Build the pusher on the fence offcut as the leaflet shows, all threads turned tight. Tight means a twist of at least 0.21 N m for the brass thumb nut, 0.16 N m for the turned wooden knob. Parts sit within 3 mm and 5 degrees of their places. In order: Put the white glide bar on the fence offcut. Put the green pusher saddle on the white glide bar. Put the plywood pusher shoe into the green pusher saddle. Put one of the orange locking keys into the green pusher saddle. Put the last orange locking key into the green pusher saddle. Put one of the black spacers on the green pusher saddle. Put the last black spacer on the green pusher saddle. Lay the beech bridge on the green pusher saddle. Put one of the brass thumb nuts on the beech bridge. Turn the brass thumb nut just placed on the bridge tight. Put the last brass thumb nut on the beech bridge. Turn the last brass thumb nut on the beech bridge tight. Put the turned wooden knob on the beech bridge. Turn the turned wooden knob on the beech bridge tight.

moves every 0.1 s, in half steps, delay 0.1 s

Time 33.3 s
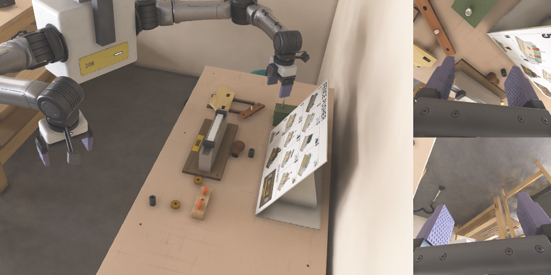C539 R425676448488598517419500441094e357643474 L579701574499600500527500404074e543661647

L587572538501554497500
L560586526501542497500
L534588513501532497500
L515572504499520498500
L507554501500512500500
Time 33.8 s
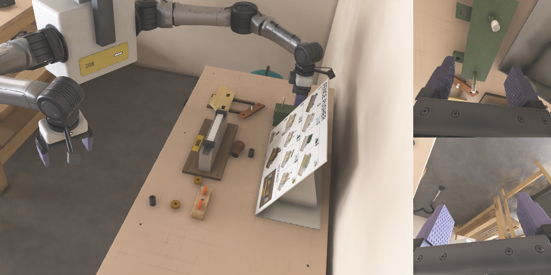C539 R425676448488598517419500441094e357643474 L595717582500600500490500400074e543669645

L503528501500506500500
hold
L500500500
hold
L500502500
L499510498e498496501
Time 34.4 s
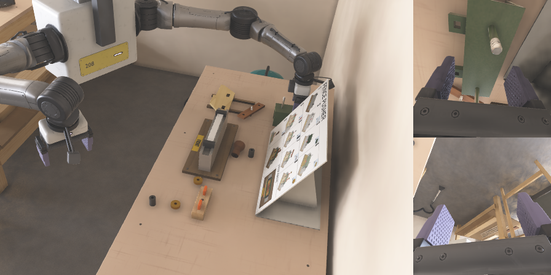C539 R425676448488598517419500441094e357643474 L596725582500600500484500401074e543672644

L501520497500498500500
L501530497
L500534500
L498528501
L500520500
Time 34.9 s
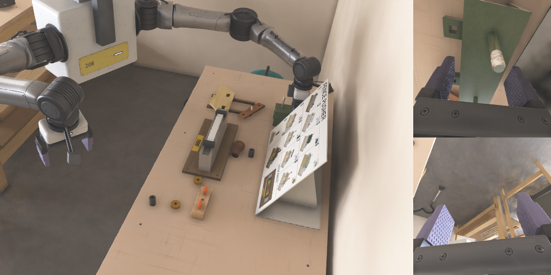C539 R425676448488598517419500441094e357643474 L596730582500600500485500401074e543674643

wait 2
L500500500
L500500500500500500460
L500500500500500500460
L500500500500500500460
hold
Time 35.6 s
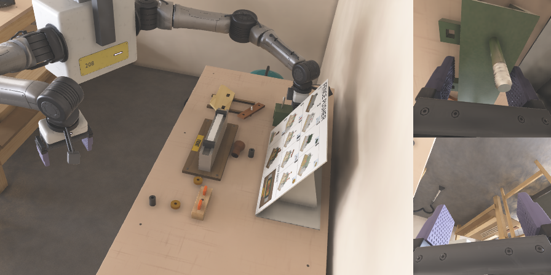C539 R425676448488598517419500441094e357643474 L596733582500600500485500401072e543675643

L500500500500500500460
L500500500500500500460
L500500500500500500460
L500500500500500500490
L500500500500500500490
L500500500500500500490
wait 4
L500490500
L500474500500498500500
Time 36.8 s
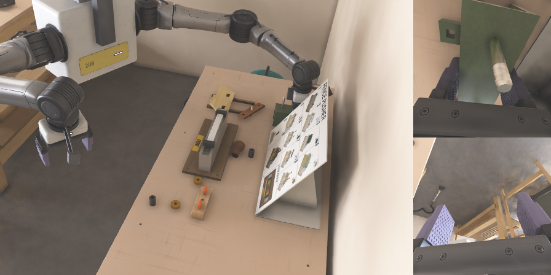C539 R425676448488598517419500441094e357643474 L596733582500600500485500401058e543675643

L497436497500490500500
L490402491499482498500
L475380483499470498500e499444513
L456384474500462500500e500444504
L433400462500454500500e497450503
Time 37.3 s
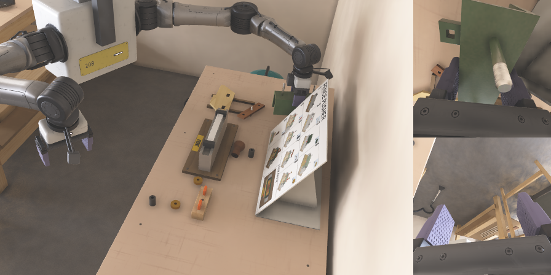C539 R425676448488598517419500441094e357643474 L591711579500600500505500400058e543665646

L416418454500450500500e497462499
L405438448500446500500e497468493
L399452444501442502500e495474485
L393468440499440503500e497478473
L390480439498440501500e496482471
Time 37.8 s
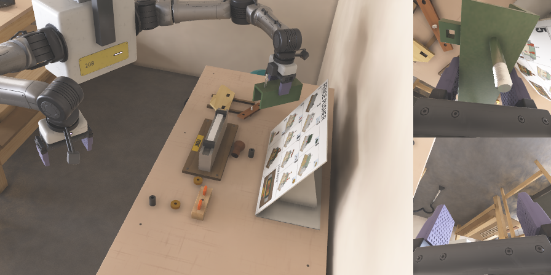C539 R425676448488598517419500441094e357643474 L567696566500600500552500415058e542658643

L388490438500440500500e495486463
L388498438500440500500e493488455
L389508437501442502500e492492447
L390512439499446503500e490492443
L394520442500454500500e489498439
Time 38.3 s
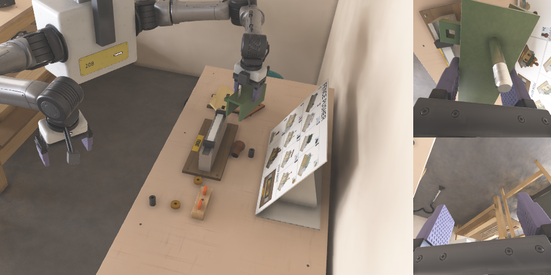C539 R425676448488598517419500441094e357643474 L538697550500600500588500452058e541655632

L400524446500460500500e486500438
L419528455500468500500e487504445
L440526467498478501500e489504461
L465518480498488501500
L485510491501494502500
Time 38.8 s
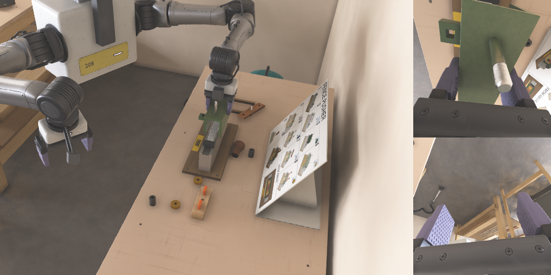C539 R424676448488598517419500441094e357643474 L520704541500600500597500475058e538656621

hold
L502498499
hold
hold
L500498500
L500502500
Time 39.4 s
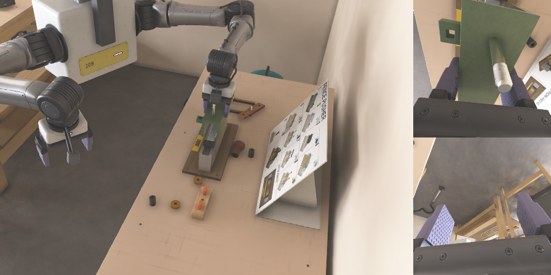C539 R425676448488598517419500441094e357643474 L519705540500600500597500476058e538656619

L502506499
L502508499
L502508499
L500508500
L500508500
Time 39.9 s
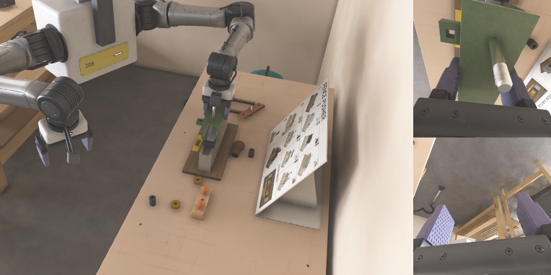C539 R425676448488598517419500441094e357643474 L519708540500600500597500476058e538658619

L500508500
L502508499
L502508499
L502508499
L500506500
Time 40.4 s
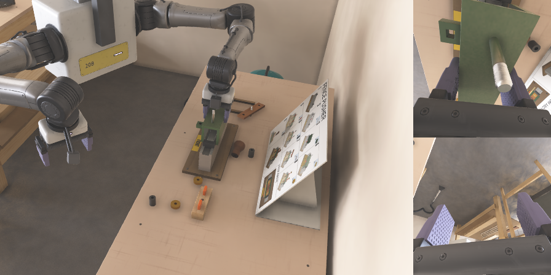C539 R425676448488598517419500441094e357643474 L519711540500600500597500476058e538660619

L500506500
L499508498
L502508499
L502508499
L502508499
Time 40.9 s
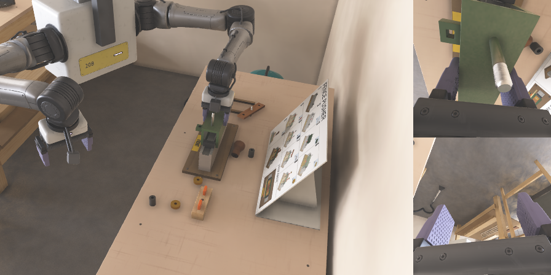C539 R425676448488598517419500441094e357643474 L519714540500600500597500476058e538661619

L500508500
L500506500
L500506500
L502508499
L501508497
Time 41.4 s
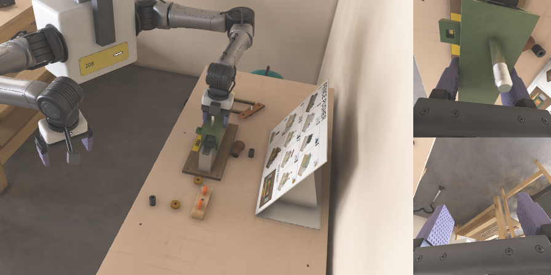C539 R425676448488598517419500441094e357643474 L519717540500600500597500476058e538663619

L499508498
L500508500
L501508502
L503508501
L502506499
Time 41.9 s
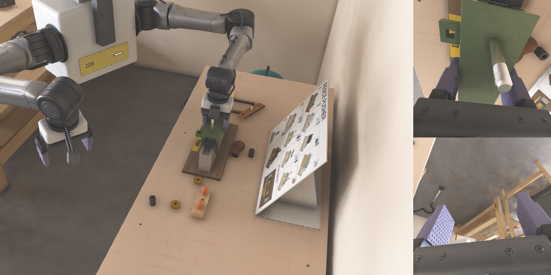C539 R425676448488598517419500441094e357643474 L519720540500600500597500476058e538665619

L501506497
L499508498
L500508500
L500508500
L501510502502500499500
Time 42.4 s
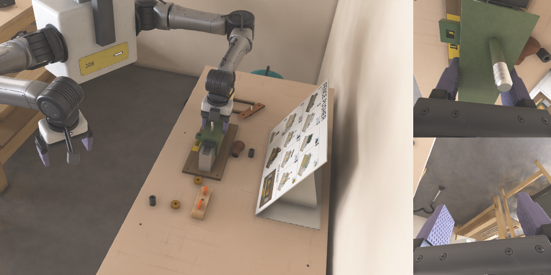C539 R425676448488598517419500441094e357643474 L519722540500600499597500476058e539666619

L501512502
hold
L501496502502500499500
hold
hold
hold
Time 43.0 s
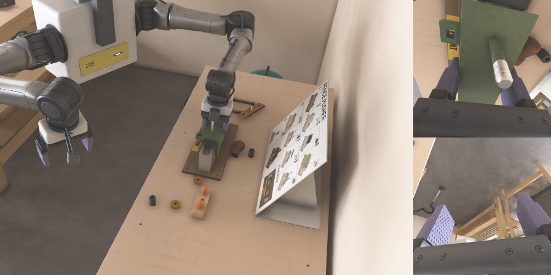C539 R424676448488598517419500441094e357643474 L519723540500600499597500476058e539667619

hold
hold
L500496500502500499500
L502498499
hold
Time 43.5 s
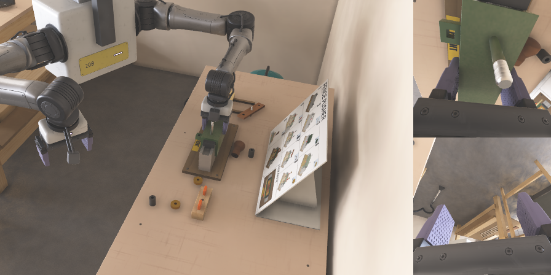C539 R425676448488598517419500441094e357643474 L519723540500600500597500476058e539666618

L503498501
hold
L499496503
L497496499
hold
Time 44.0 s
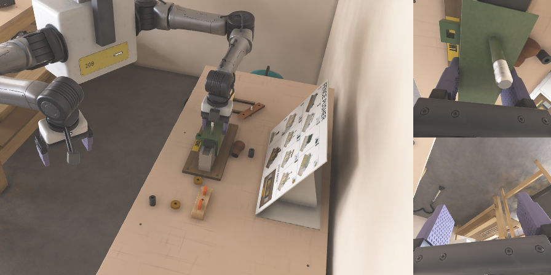C539 R425676448488598517419500441094e357643474 L519723540500600500597500476058e539667619

L500496496
hold
L501498497
L504498500
hold
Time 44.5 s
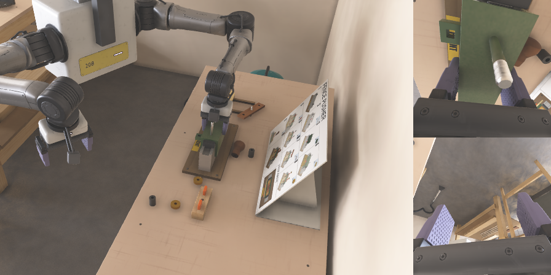C539 R425676448488598517419500441094e357643474 L519723540500600500597500476058e538667618

L501502502
hold
L498504501
hold
hold
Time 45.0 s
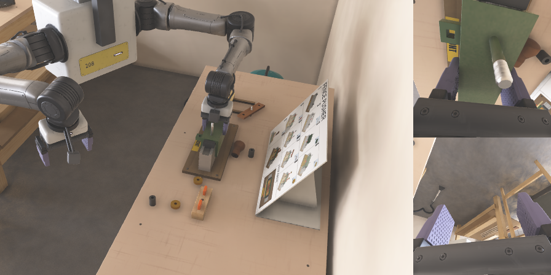C539 R425676448488598517419500441094e357643474 L519724540501600502597500476058e538667618

L500496500500500500500
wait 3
L502496499500500500510
L500500500
hold
hold
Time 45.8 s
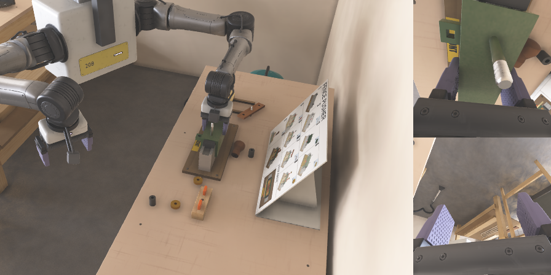C539 R425676448488598517419500441094e357643474 L519724540500600502597500476058e538667618

hold
hold
hold
hold
L500492500498500501500
L500482500496500502500
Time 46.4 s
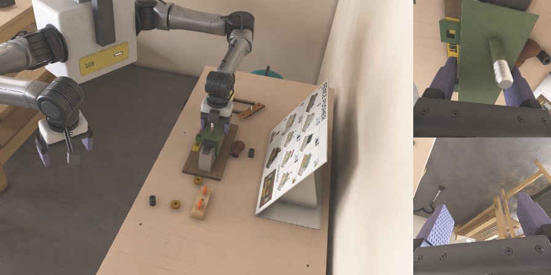C539 R425676448488598517419500441094e357643474 L519724540500600502597500476068e538667618

L502466499
L502450499
L499428498
L499416498
L500420500e495454504
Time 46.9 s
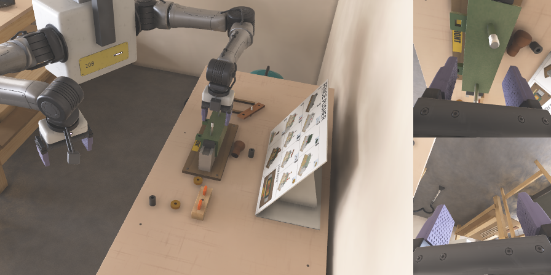C539 R425676448488598517419500441094e357643474 L519711540500600500597500476068e538662619

L500436500
L500456500
L500472500
L500486500
L500494500
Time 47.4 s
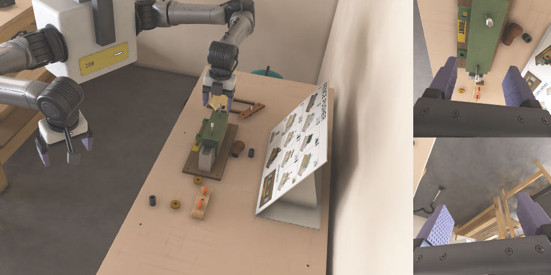C539 R425676448488598517419500441094e357643474 L519698540500600500597500476068e537654620

hold
hold
B500499501
B501497507
B505492520
B509485536
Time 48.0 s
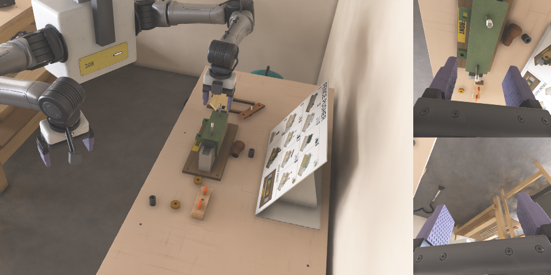C539 R426676448487598517420500440094e357643473 L519698541500600500597500477068e537654620

B511478550
B513473561
B515469569
B514465574
B512464576
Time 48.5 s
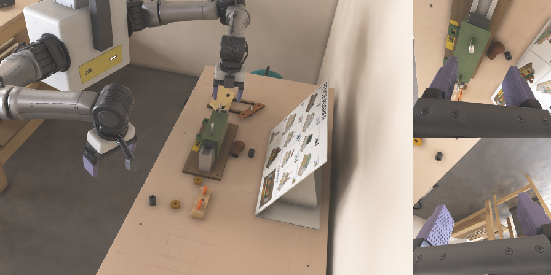C539 R456676442484598514434500425094e381643455 L528698552500600500600500497068e530654632

B510464576
B508466571
B505469563
B503475553
B501481540
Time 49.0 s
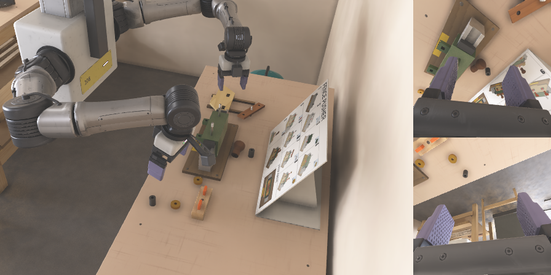C539 R490675444481598509457500410094e419643435 L531697569500600500597500524068e510654649

B500488526
B500495511
hold
hold
hold
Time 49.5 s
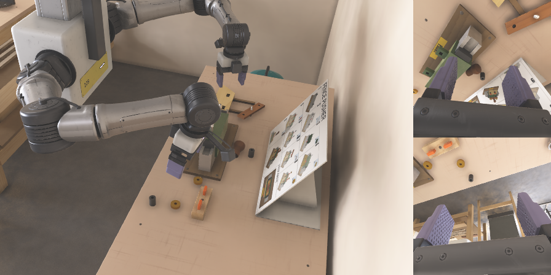C539 R496676446481598508461500408094e424643434 L531697573500600500596500529068e506654651

hold
hold
hold
L501510513500502500518
L501520528500504500500
L499534548500510500500
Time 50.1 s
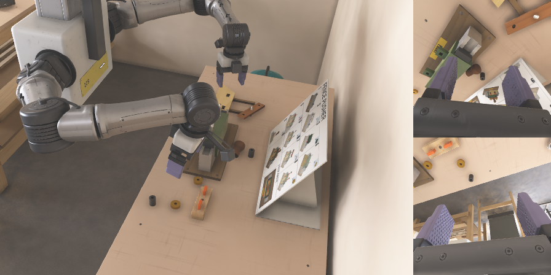C539 R496676446481598508461500408094e424643434 L531699575500600500596500528068e505655653

L499544564500516500500
L501554576500522500500
L502558584500526500500
L501560587500528500500e471526574
L500560585500530500500
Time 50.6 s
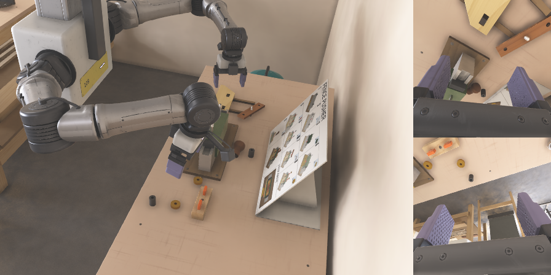C539 R496676446481598508461500408094e424643434 L531711593500600500599500510086e500663671

L502558584500530500500
L501560582501530502500
L501558578500526500500
L501558572500524500500
L499552557500518500500
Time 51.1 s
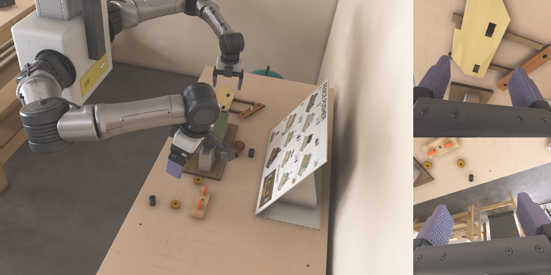C539 R496676446481598508461500408094e424643434 L531727614500600500599500485086e491671686

L501544541502512499500
L501528523502506499500
L501516508500504500500
L501506502
hold
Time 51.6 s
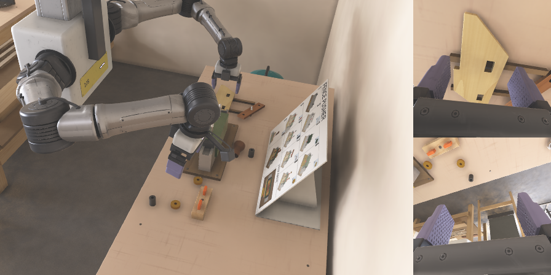C539 R496676446481598508461500408094e424643434 L531735622500600500597500476086e489673690

hold
hold
L500510500
L502518499
L502526499e503504497
L502528499e503504497
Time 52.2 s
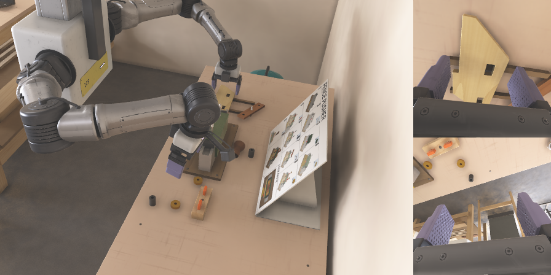C539 R496676446481598508461500408094e424643434 L531738622500600500597500476086e489674689

L500524500
L500516500
L500508500
hold
hold
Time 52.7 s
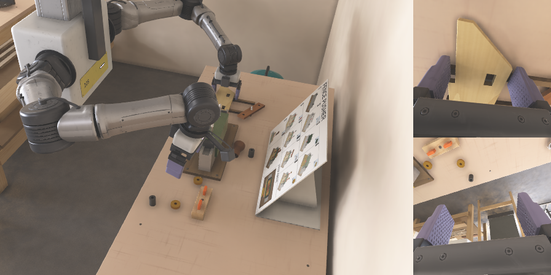C539 R496676446481598508461500408094e424643434 L531742622500600500597500476086e489676689

L500500500500498500460
L500500500500498500460
L500500500500500500460
hold
L500500500500500500460
